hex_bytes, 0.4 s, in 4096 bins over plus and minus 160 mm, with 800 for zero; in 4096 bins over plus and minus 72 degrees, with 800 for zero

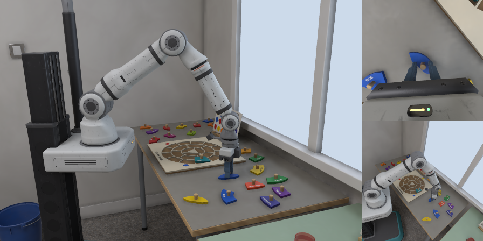R 185 554 1199, -1 100 0, 44 0 90, 29. Base. Camera 575, -1 26 97, 100 2 0

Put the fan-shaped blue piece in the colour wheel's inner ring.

800800800800800800FFF800800800
